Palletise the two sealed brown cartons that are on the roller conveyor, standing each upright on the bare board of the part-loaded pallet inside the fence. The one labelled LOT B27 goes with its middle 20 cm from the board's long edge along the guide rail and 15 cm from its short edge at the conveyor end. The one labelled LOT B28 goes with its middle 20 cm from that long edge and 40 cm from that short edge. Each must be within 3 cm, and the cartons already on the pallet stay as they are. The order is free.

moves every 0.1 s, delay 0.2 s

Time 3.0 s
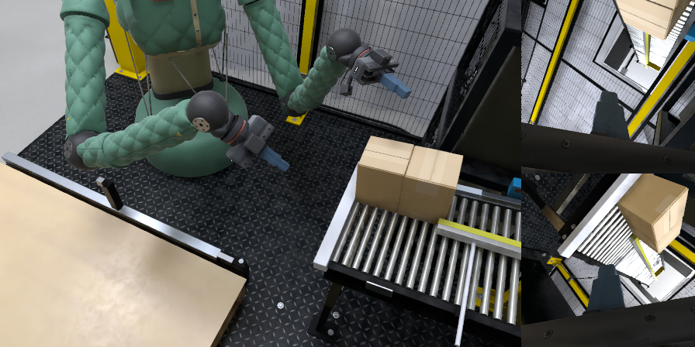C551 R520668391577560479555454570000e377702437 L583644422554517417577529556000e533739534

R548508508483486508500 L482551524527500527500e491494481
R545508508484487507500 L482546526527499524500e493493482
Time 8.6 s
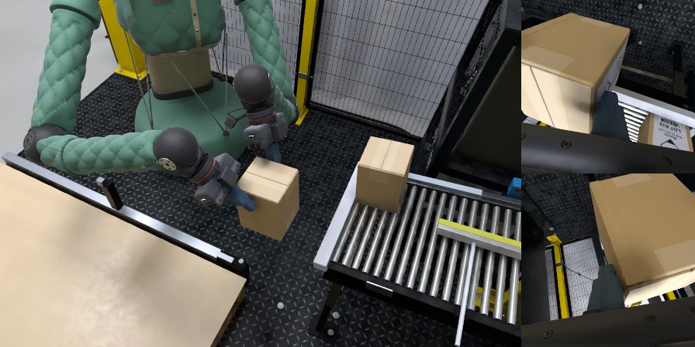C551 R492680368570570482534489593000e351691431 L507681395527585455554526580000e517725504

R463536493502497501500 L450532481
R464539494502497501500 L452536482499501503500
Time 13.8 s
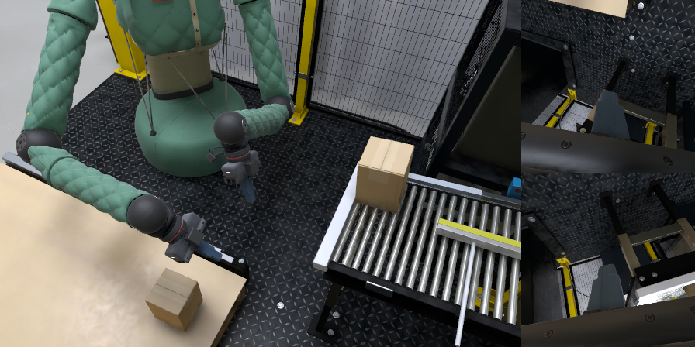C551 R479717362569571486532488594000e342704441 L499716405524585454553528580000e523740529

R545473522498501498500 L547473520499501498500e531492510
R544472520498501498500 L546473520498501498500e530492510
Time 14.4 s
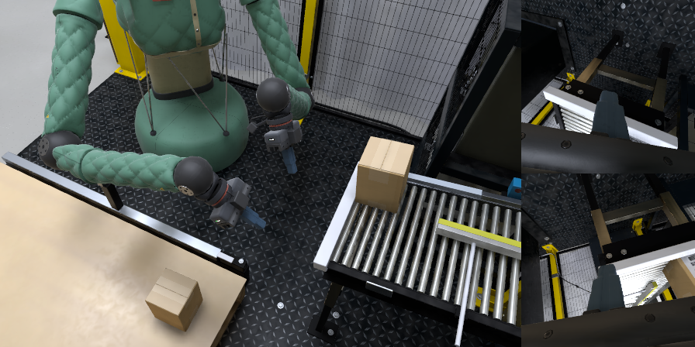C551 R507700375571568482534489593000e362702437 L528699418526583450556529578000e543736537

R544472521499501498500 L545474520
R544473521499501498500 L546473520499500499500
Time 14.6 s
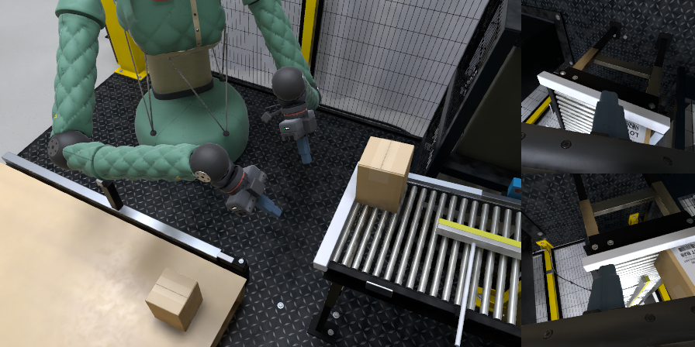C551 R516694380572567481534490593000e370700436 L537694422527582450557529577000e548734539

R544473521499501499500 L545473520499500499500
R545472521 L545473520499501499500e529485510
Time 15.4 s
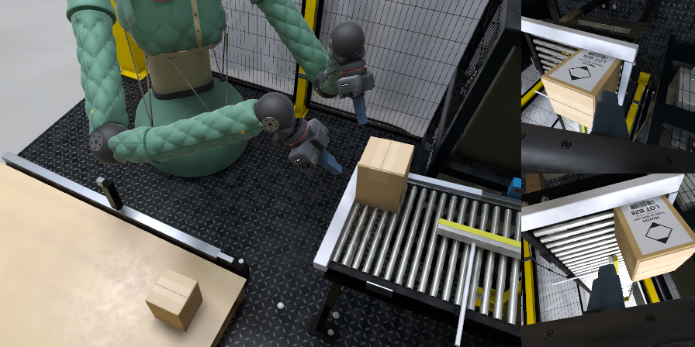C551 R550674395573565478536491593000e400691434 L572674437527581448559529575000e571722550

R499500501
hold
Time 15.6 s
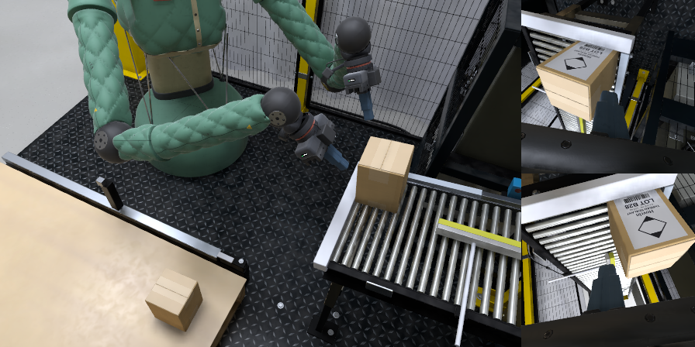C551 R552672396573565478536491593000e401691434 L573673438528581448559529576000e573720551

hold
hold
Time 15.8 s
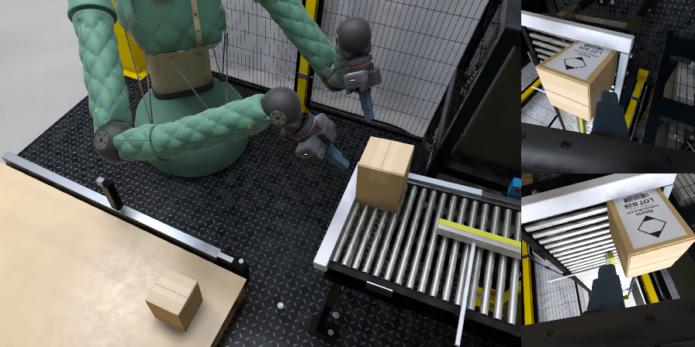C551 R552672396573565478536491593000e401691434 L574673438528581448559529576000e573720551

L498500500
R497500500 L497500500
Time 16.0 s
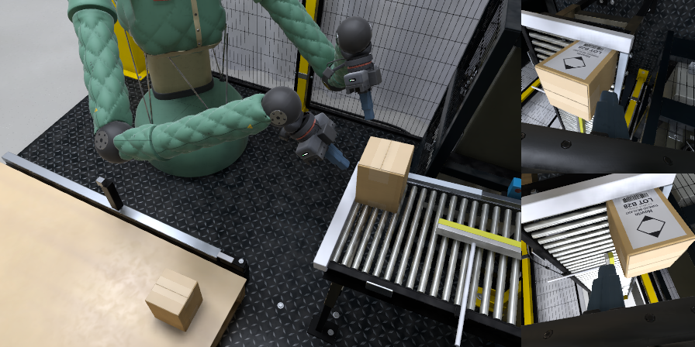C551 R552672396573565478536491593000e401691434 L574673438528581448559529576000e573720551

hold
hold
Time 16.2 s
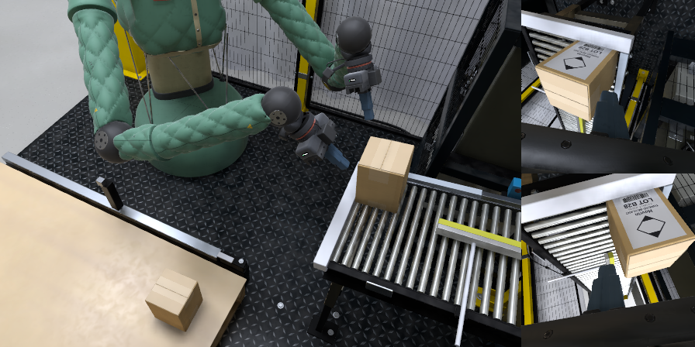C551 R551672396573565478536491593000e400691434 L573673438528581448559529576000e573720551

hold
R506504498 L504504497
R513508495 L510509492
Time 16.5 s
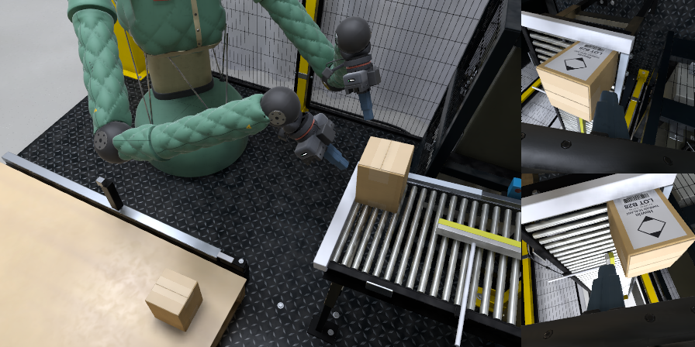C551 R551672396573565478536491593000e400691434 L573673438528581448559529576000e573720551

R521514492 L518515486
R527519489 L523518481
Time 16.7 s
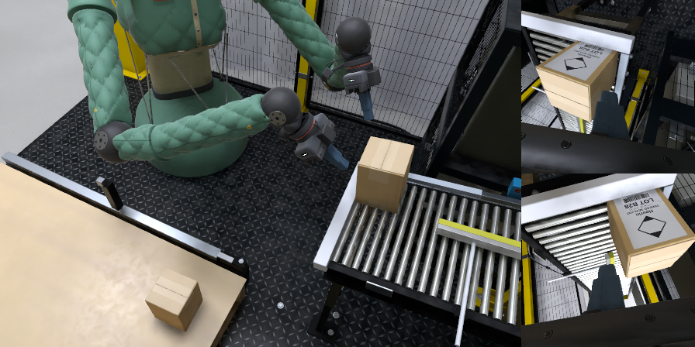C551 R553673395573565478536491593000e403691435 L574674437528581448559529576000e573720551

R531521490 L526521478
R533520493 L524520476499500500500
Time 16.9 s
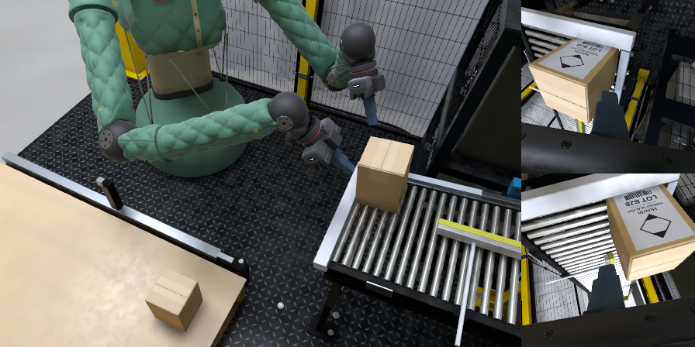C551 R558677394573565478536491593000e407690436 L579677434528581448559529576000e573720552

R526514501 L514514478
R518509507 L504507481
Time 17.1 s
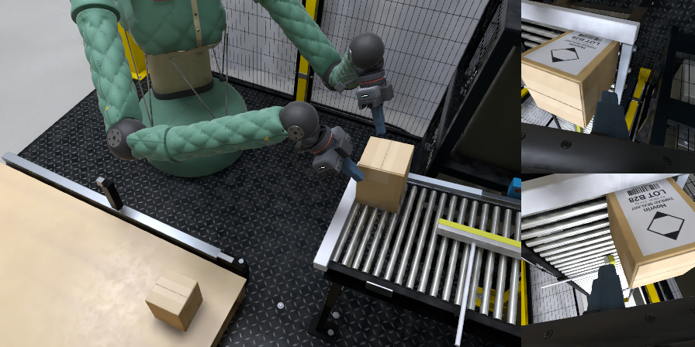C551 R565681391573565478536491593000e413690437 L585682429527581448559529576000e573720551

R510504510 L498502486
R505501510 L496500490
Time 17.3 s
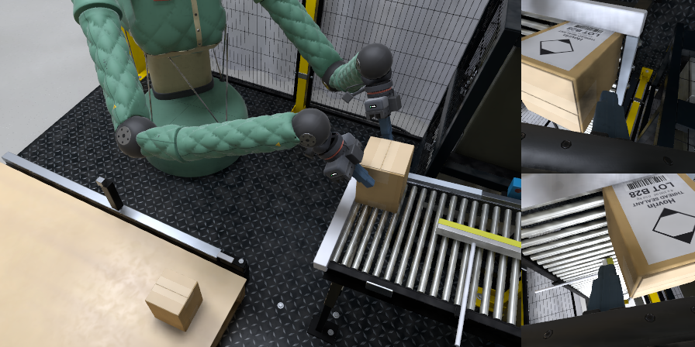C551 R570684392573565478536491593000e416690439 L587685424527581448559529576000e572720549

R503499509 L495500493
R504498511500499500500 L493499493
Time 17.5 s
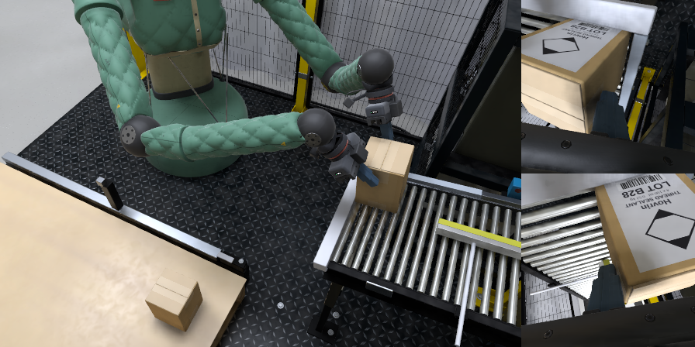C551 R572685393573565478536491593000e417690439 L587685422528581448558529576000e572720548

R504494511 L493494494
R503487511 L492487495
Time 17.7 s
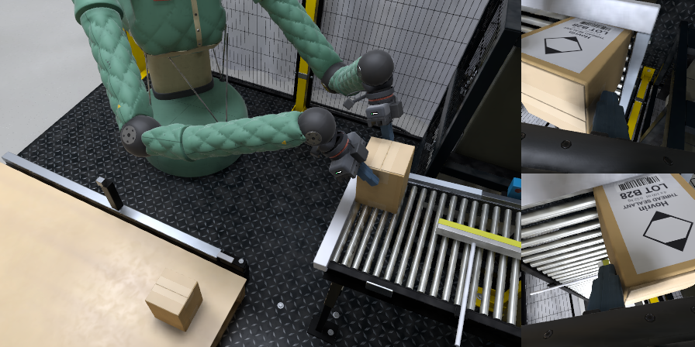C551 R572685394573565477537491593000e417690439 L587685421528581448558528576000e572719547

R501475511e506487495 L490475497
R500468512 L489468498
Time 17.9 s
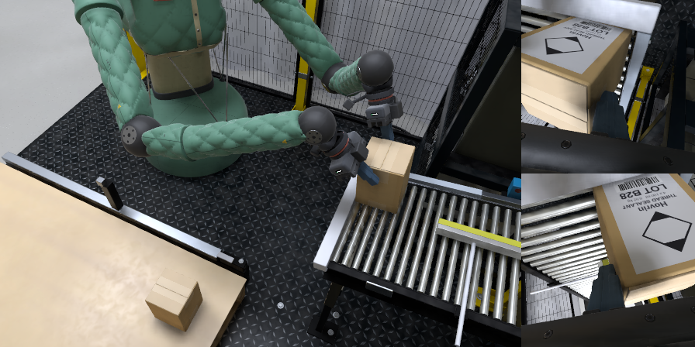C551 R572683394572565477537492593000e417689439 L587684421529581449558527577000e572718546

R500469512 L489468498
R502475511 L490474497
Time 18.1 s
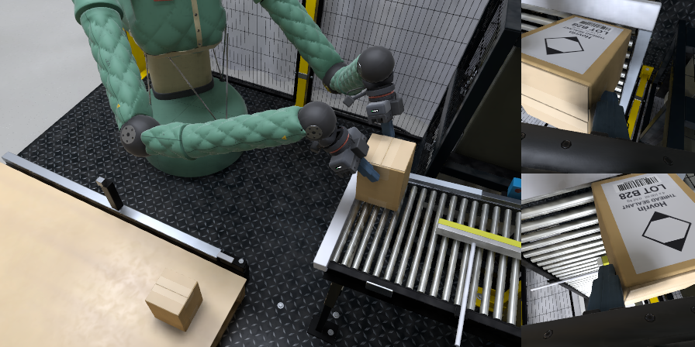C551 R571678394572565477537492593000e417686437 L586679421529581449558527577000e573716543

R504486510 L492486496
L493494495
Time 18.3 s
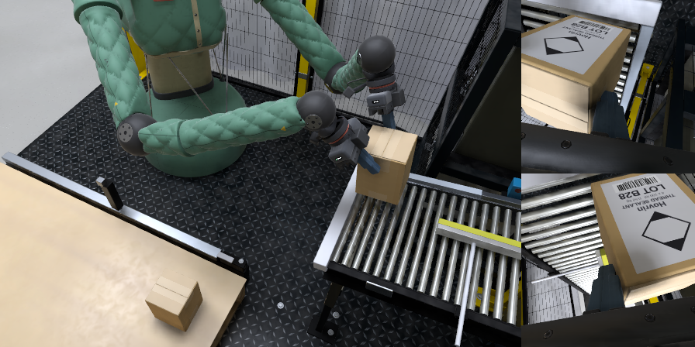C551 R570672395572565477537492593000e417684436 L585672422529581450558527577000e574714540

hold
hold
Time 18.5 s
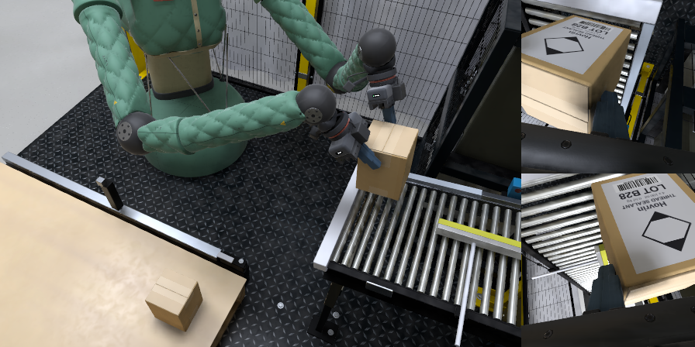C551 R570670395572565477537492593000e417683436 L585671422529581450558527577000e574713539

R495499509 L484498495
R483499507 L472498494
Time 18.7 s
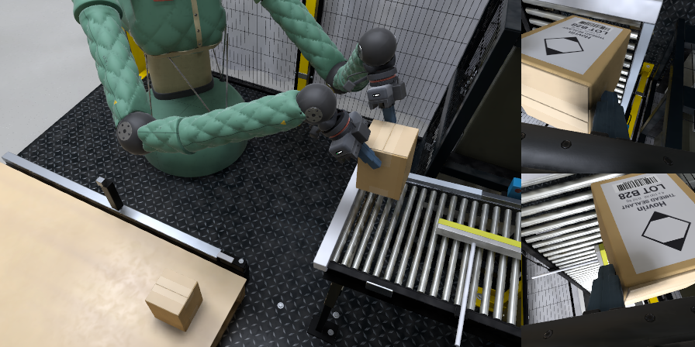C551 R570670395572565477537492593000e417683436 L585671422529581450558527577000e574713539

R468499505 L457498491
R459499504 L447498490e481506482
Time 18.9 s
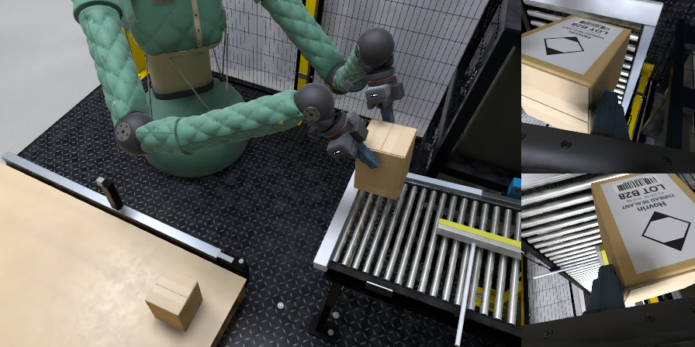C551 R566670394572565477537492592000e414685435 L581670421529581450558527577000e573714538

R451500504501500499500 L440499490498503501500
R449500504501501499500 L439499490498505501500
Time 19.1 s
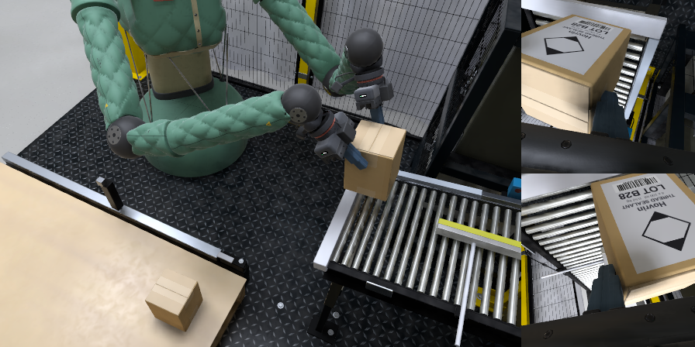C551 R556670393572565477537492592000e406687433 L572670420529581450558527577000e570715535

R449501504501502499500 L440499489498506501500
R449501504502504499500 L441498489498508502500
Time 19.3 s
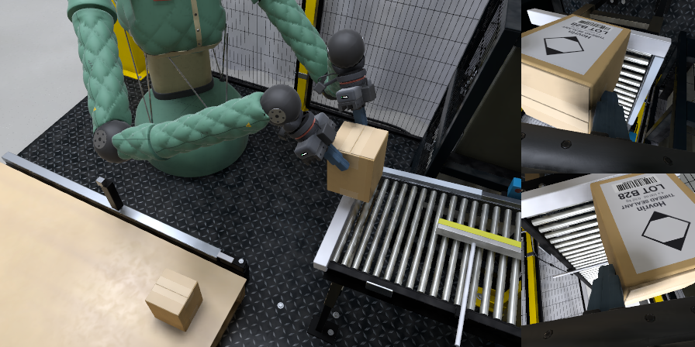C551 R545670392572565475539492592000e396690432 L561670419529581449559527576000e566716531

R449501505502506500500 L442499489499510502500
R449503506502507500500e458511502 L443500489499511502500
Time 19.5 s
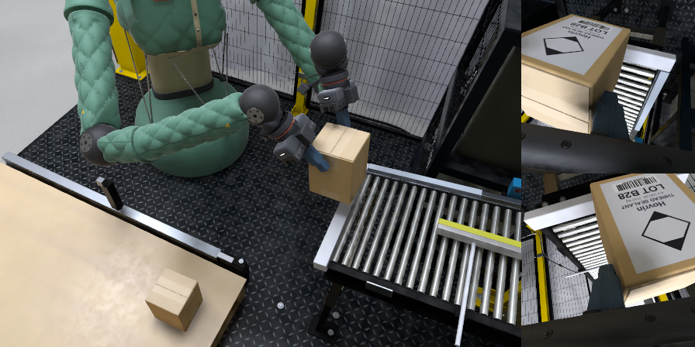C551 R533670391571565473543491590000e386693432 L550670417526582449562527574000e561717527

R448504506502508499500 L444502488498512502500
R448507506502509499500 L444505487499513502500e479504484
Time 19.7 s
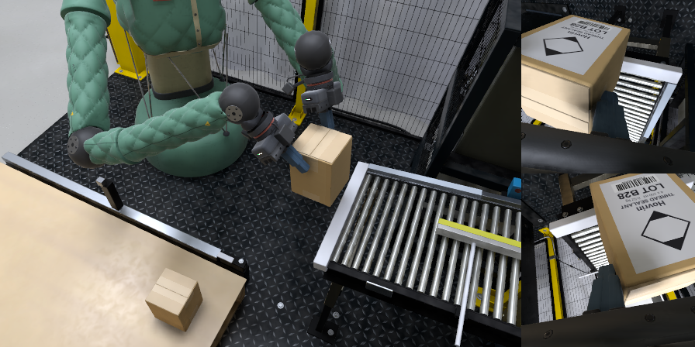C551 R521670391568566469548491587000e377695432 L540671416523582448566526570000e557718523

R448509506502511499500 L444507487499515502500
R449511506502512499500 L445508487499516502500
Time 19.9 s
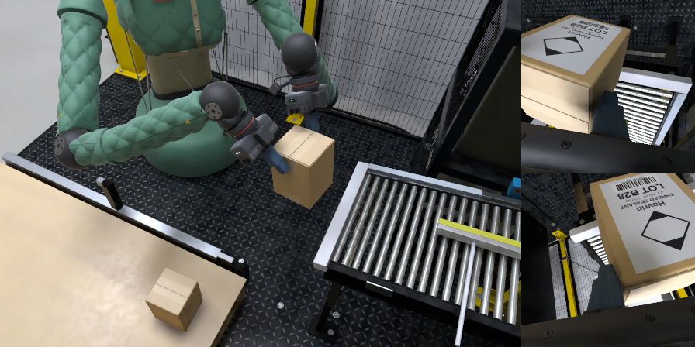C551 R509671390566566465555490583000e367697433 L530672414519583447571526565000e554719521

R449514507502513499500 L444511487500517503500
R449516507502514500500 L444513486500518503500
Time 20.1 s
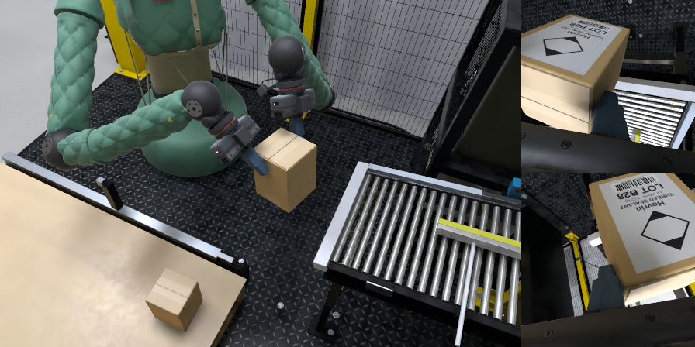C551 R498673390562567459562489577000e358700436 L520674412514583446577525558000e551719518

R451517508502514500500 L446515486500518503500
R450520508502515499500 L444518486500519503500
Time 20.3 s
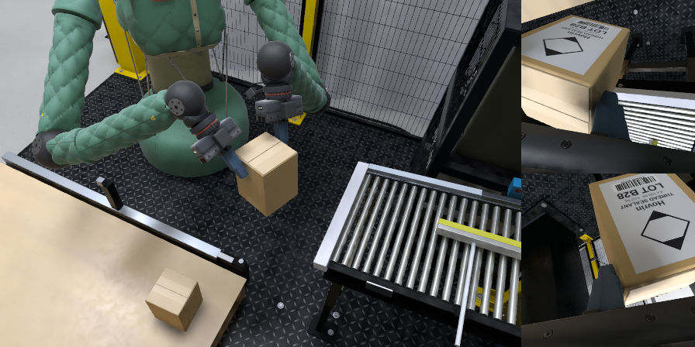C551 R486676390557568453570489570000e349703439 L510676409508584446583525550000e547720516

R451522508502516499500 L444520486500520503500
R454524507502516499500 L446522487500520504500
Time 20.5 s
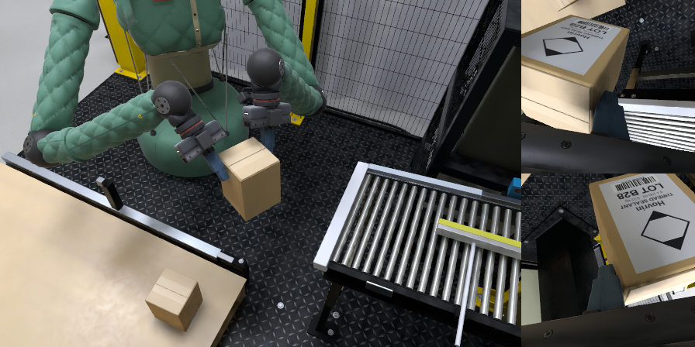C551 R474680391551569448578488561000e340705443 L500680406501585447588524540000e543722514

R454527507502517500500e468513522 L445524486501521504500
R455529507502517500500e470512523 L446527486501521504500
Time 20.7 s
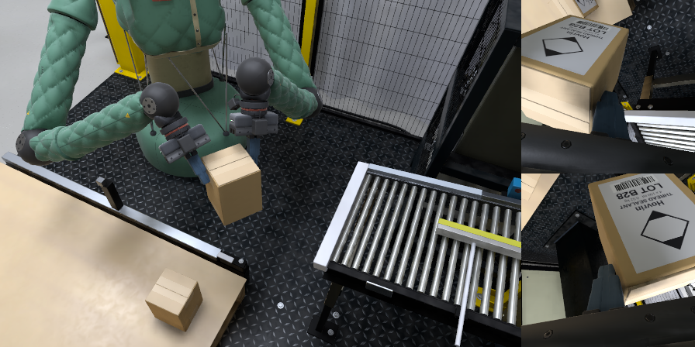C551 R463685391544569443585488550000e332708448 L491685403494585448593524529000e539723513

R456531507502518499500e472513525 L445529487501521504500
R457532507502518499500e474513526 L445531488501521504500
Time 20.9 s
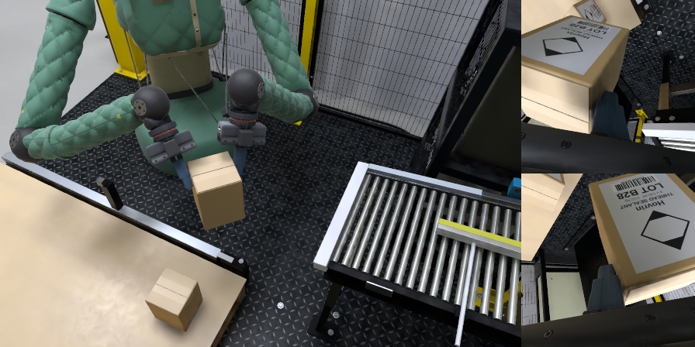C551 R452690392535571439591488539000e325710452 L482691400486586451596524516000e536724512

R459532507501517499500e476512526 L445530488501521504500
R459533506501517500500e477511526 L444531488502521504500
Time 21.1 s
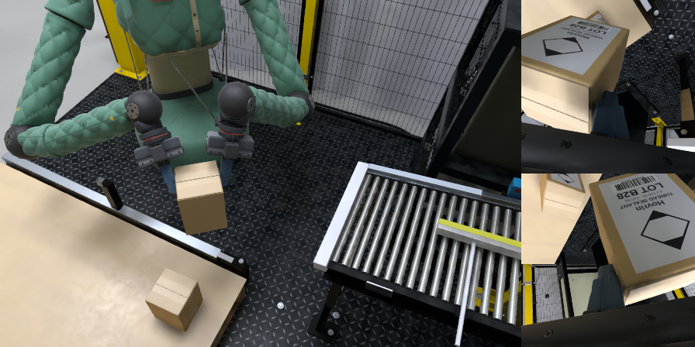C551 R442697393527572436596487526000e318713458 L472697397480587455597525504000e532725511

R461532505501516500500e479509524 L445530489502519504500
R461531504501516499500e479508524 L444531490502519504500
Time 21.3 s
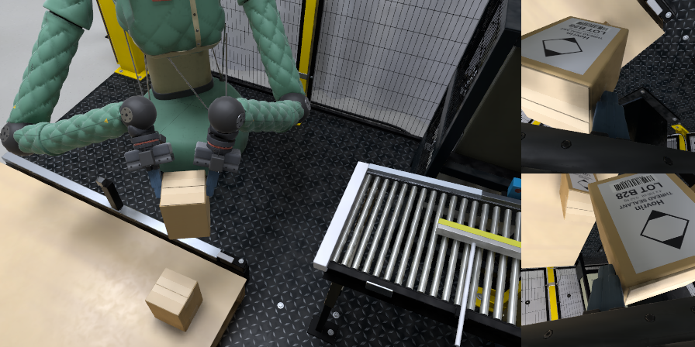C551 R432704393518572434598488513000e312715463 L463704394473587459596525491000e528725509

R462531503501515499500e480507524 L444530491502518503500
R462531502501514500500e480505524 L444529491502517503500
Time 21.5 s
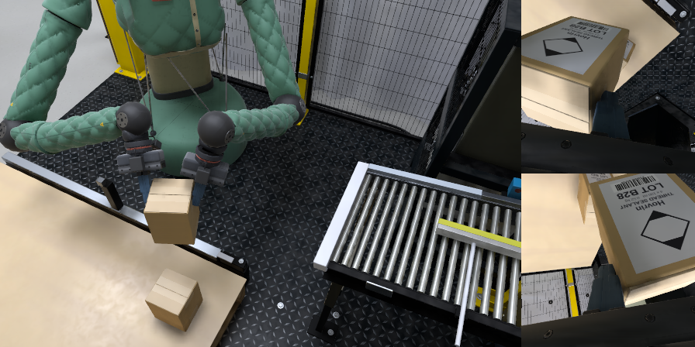C551 R422710394510573433599488501000e306716469 L453711391468588464594526480000e524725506

R462530501501513500500e480503523 L444528492501515504500
R462531501500512499500e479501523 L444529494502515504500
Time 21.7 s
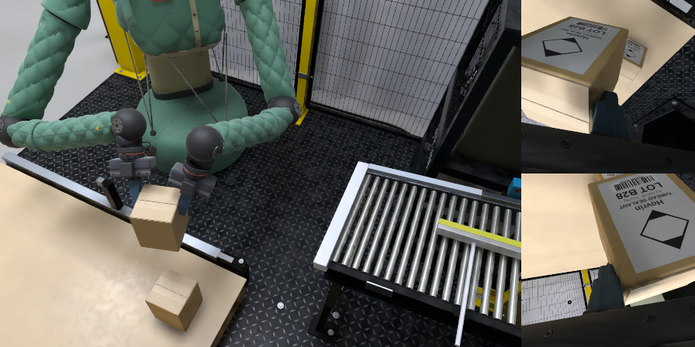C551 R413716395502574433599488490000e301716474 L443717388465588469592526470000e519724504

R462531500500511499500e478499523 L443529495502514504500
R462531498500510499500e478498522 L443529495502512503500
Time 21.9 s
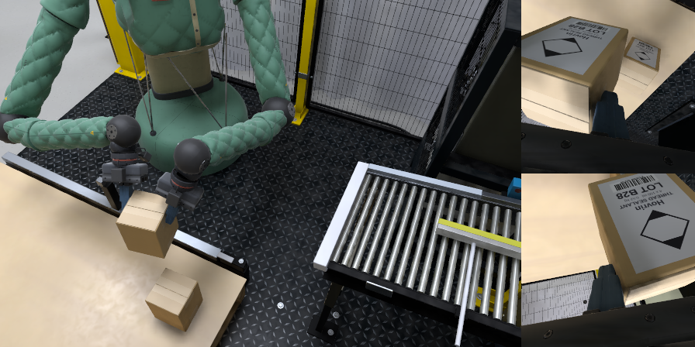C551 R404723395496575434598489481000e296716479 L434724386461588473589527462000e513724501

R462532498500509499500e478496522 L444530496501511503500
R463533497500507500500 L446532497501510503500
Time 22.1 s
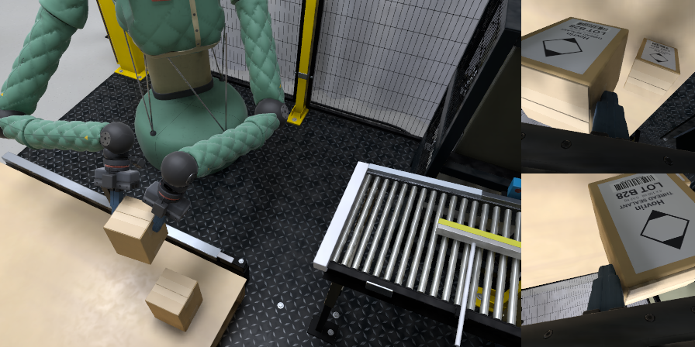C551 R395729395491575435596489473000e290715484 L424730384459588477585528456000e507723499

R464535496500505500500 L448534499502508504500
R467538496499504499500 L451536500502506503500
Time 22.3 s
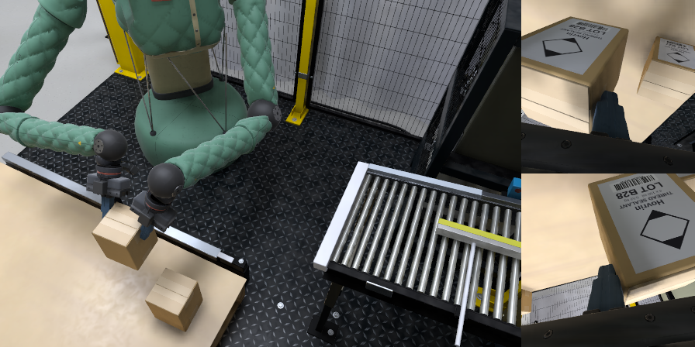C551 R387736394487576436594490468000e285714489 L415737382458588480582528451000e501723497

R468542495e483494520 L454540501
R472545495e485495517 L457543502501503503500
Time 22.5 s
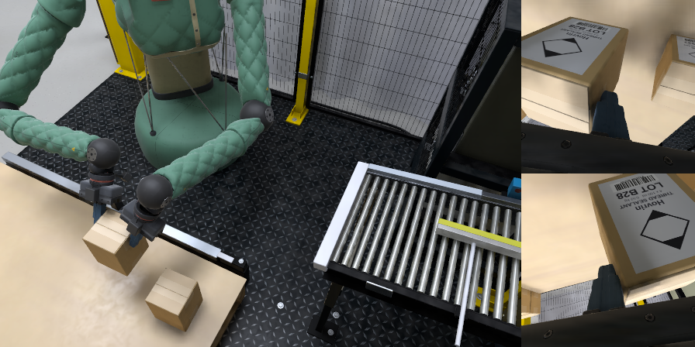C551 R379744394484576437593490465000e281713494 L407745380457588482581529448000e495723496

R478546495e492500514 L465545503
R484549496499500499500e499507513 L471547504
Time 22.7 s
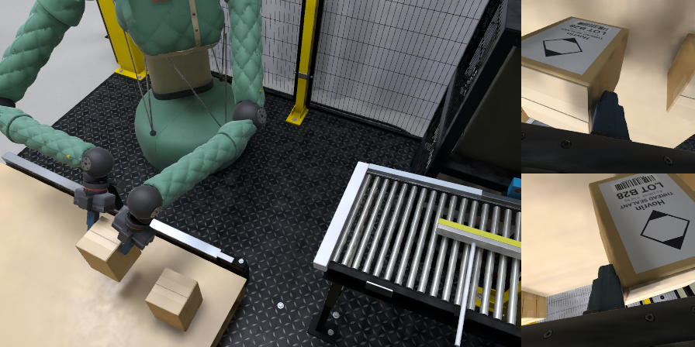C551 R372753393484576437593490464000e276711498 L400754379456588482580529448000e489723496

R492543496e505510509 L479542505
R499536497e509512506 L486534505
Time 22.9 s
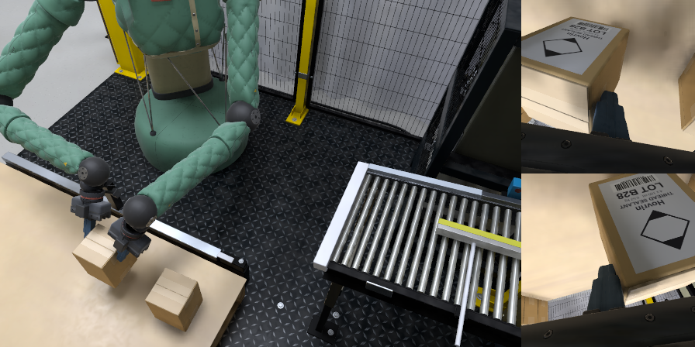C551 R367764393484576437593490464000e275712501 L395765379456588482580529447000e484725497

R504527497e510512503 L489525505
R505521498e509510502 L490519505
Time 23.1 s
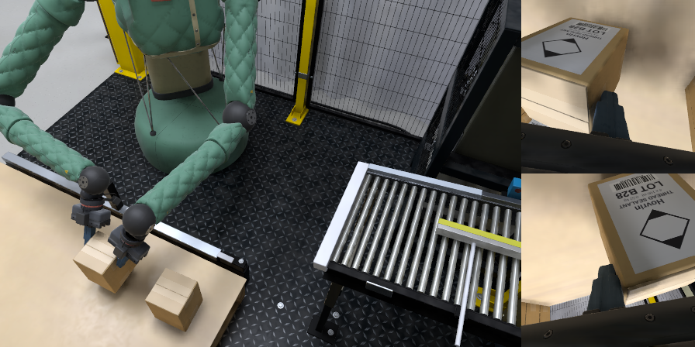C551 R366772392484576437592490463000e276713503 L394773379456588482580529447000e482725498

R505515498 L491514505
R505510497 L491509505
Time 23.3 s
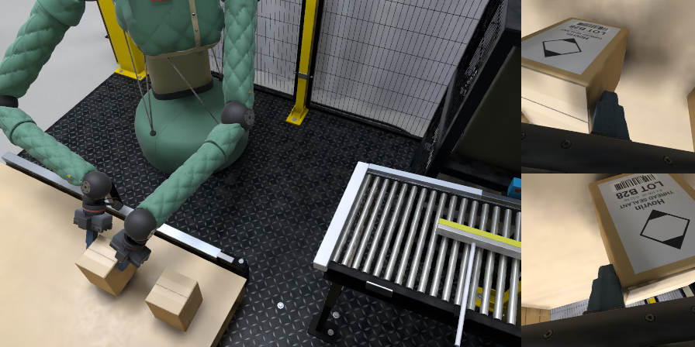C551 R366777393484576437592490463000e277715504 L394778379456588482580529447000e481726498

R506505497 L492504506
R506503497 L492503506
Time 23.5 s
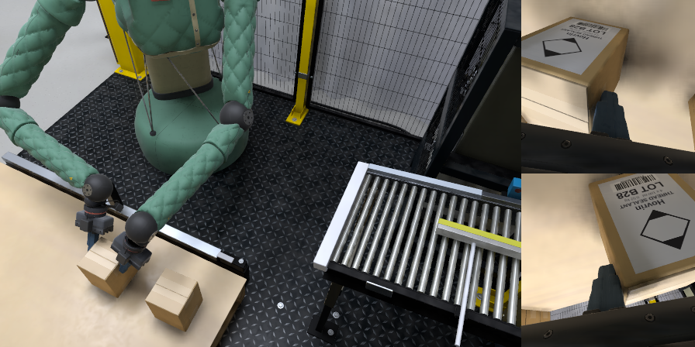C551 R366779393484576437592490463000e278716504 L393779379456588482580529447000e480726498

hold
hold
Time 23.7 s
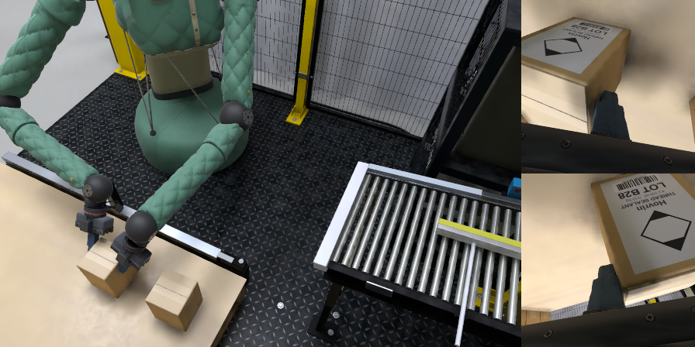C551 R365779393484576437592489463000e278716504 L393779379456588482580530447000e480726498

R502501499 L496503503
R498500501 L500502501
R494499504 L505501499
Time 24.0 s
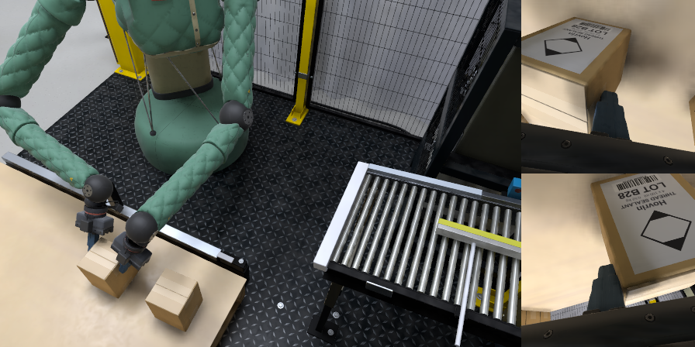C551 R365779393484576437592489463000e277716505 L393779379455588482579530447000e480726498

R490496506 L510497497
R491485505 L509486496
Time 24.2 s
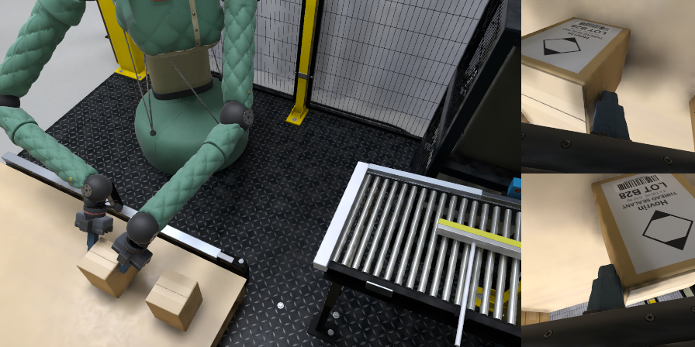C551 R364779393485576437593489464000e276715505 L394780379454587483579531447000e480726498

R494474504 L506473498
R495462506e485479494 L507462500
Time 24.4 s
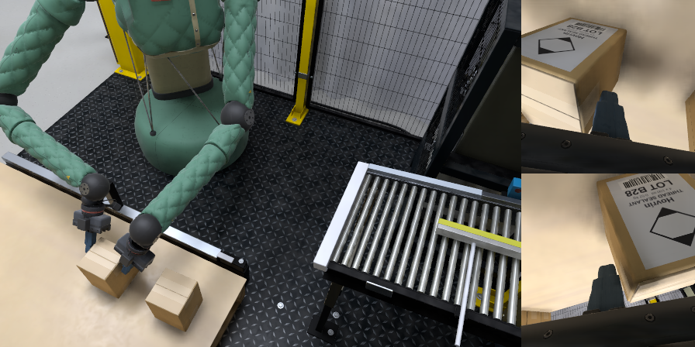C551 R362777394485576437593489464000e274713506 L397778378454587483579531447000e482725497

R493455509500500501540e481473494 L512454500500500500540
R491451515500500501540e478469497 L518451501500500500540
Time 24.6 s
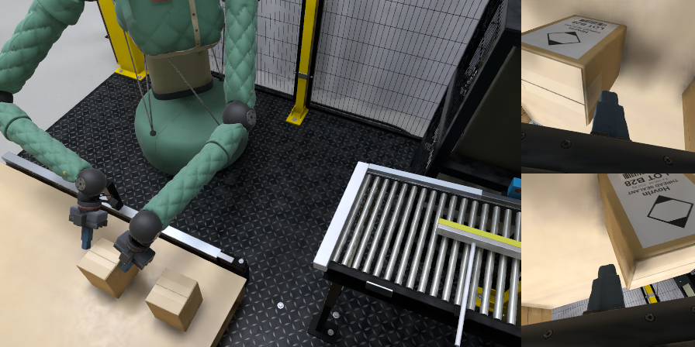C551 R361770396485576437593488464000e271709505 L398770378454587484579531447000e484725497

R492453519500500500540e478469500 L521453504500500500540
R494454521500500500540e480470499 L520454508500500500540
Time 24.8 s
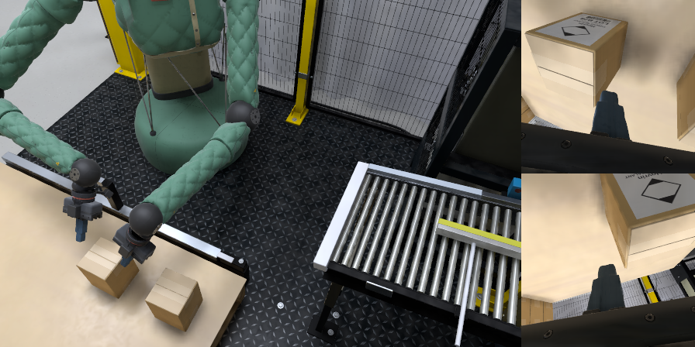C551 R359760398484576437593489464013e266702505 L401760378454587483579531447011e488723496

R499458520500500500540e485476498 L516457511500500500540
R503468515500500500540e492485496 L510468511500501500540
